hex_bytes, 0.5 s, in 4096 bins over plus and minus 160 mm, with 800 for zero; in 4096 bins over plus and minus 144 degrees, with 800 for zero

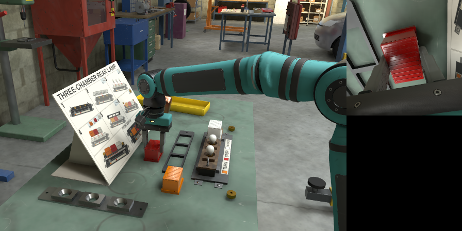R -52 510 928, 0 100 0, -98 0 22, 45. Camera 546, 1 39 92, 100 -3 0

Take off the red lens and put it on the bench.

7F880780A800800800664
